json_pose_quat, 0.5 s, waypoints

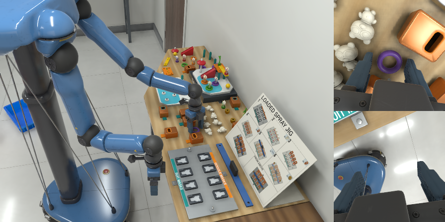R 388 -402 863, 0 0 -100, -5 -100 0, 94. L 621 -46 819, 7 -12 -99, -87 -50 0, 57. Base. Camera 363 -1165 1894, 7 76 -64, 100 -8 1
{"right": {"position": [0.388, -0.402, 0.863], "rotation": [0.001, 1.000, -0.027, 0.001], "gripper": 0.094}, "left": {"position": [0.621, -0.046, 0.819], "rotation": [0.035, 0.863, -0.500, 0.062], "gripper": 0.057}, "base": [0.000, 0.000, 0.000]}

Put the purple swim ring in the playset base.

{"left": {"position": [0.622, -0.047, 0.815], "rotation": [0.034, 0.863, -0.500, 0.064], "gripper": 0.038}}
